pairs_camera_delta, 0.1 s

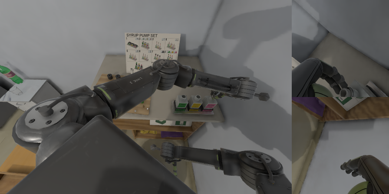R 195 398 622, 23 95 23, 59 -32 74, 96, tips 15 -12 123, 21 106 124, 4 106 125, -13 107 122, -28 104 102. L 387 -8 607, -5 51 86, -29 81 -50, 13, tips 15 -33 125, 23 -62 125, 6 -61 126, -10 -43 56, -22 -42 51. Base. Head 37 53. Camera 1423, 0 -60 -80

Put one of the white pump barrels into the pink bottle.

R: rotation rx=+0.0 ry=+0.0 rz=+0.0 thumb thumb_x=+0 thumb_y=+0 thumb_z=+0 index index_x=+0 index_y=+0 index_z=+0 ring ring_x=+0 ring_y=+0 ring_z=+0 | L: position x=+0 y=+0 z=+0 grip=-13 thumb thumb_x=+1 thumb_y=-10 thumb_z=-3 index index_x=+0 index_y=+6 index_z=-2 middle middle_x=+0 middle_y=+7 middle_z=-3 ring ring_x=+0 ring_y=+0 ring_z=+0 little little_x=+0 little_y=+0 little_z=+0 | base forward=+0 left=+0 turn_left=+0.0
